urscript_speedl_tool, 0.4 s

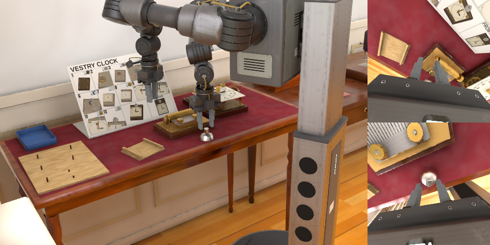R 51 681 1562, 1 100 0, 91 -1 41, 36. L -151 586 1633, 0 100 0, 51 0 86, 29. Base. Camera 738, -2 39 92, 100 5 0

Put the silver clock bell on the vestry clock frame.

speedl(in_tool([-0.001, 0.002, 0.034, 0.00, 0.00, 0.00]), a=5) # right
rq_move(171) # right
speedl(in_tool([0.000, 0.000, 0.000, 0.00, 0.00, 0.00]), a=5) # left
rq_move(187) # left
set_base([0.000, 0.000, 0.000])
